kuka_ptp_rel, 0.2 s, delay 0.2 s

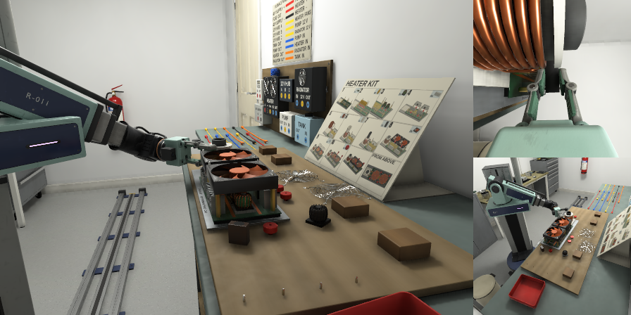R joints -87 61 25 25 -93 -85 29, 304 455 92, 100 5 1, -1 0 100, 24. Torso joints 699. Base. Camera 829 -141 276, -58 78 -24, 81 59 -3

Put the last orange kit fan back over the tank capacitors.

PTP_REL {A1 0.00, A2 0.04, A3 -0.2, A4 -0.1, A5 0.17, A6 0.11, A7 -0.02}
GRIP(39.5)
